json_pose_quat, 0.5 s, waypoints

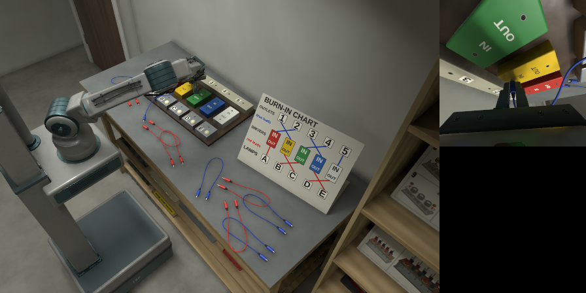R 686 74 72, 29 52 -80, -88 48 0, 11. Base. Camera -138 -1042 1164, 44 49 -75, 74 -67 -1
{"arm": {"position": [0.686, 0.074, 0.072], "rotation": [0.272, -0.486, 0.815, 0.160], "gripper": 0.011}, "base": [0.000, 0.000, 0.000]}

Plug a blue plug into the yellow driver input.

{"arm": {"position": [0.685, 0.075, 0.059], "rotation": [0.269, -0.486, 0.816, 0.160], "gripper": 0.000}}
